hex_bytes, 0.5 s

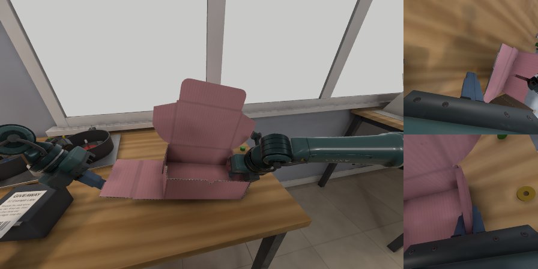R 112 377 381, -28 83 48, 96 23 17, 9. L -283 339 300, 52 84 19, 83 -54 15, 0. Base. Head -12 30. Camera 1201, 0 50 87, 100 0 0

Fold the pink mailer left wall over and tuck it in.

7F27DE806670800712FFF7E69E88DA87E80E819FF9800800800800800
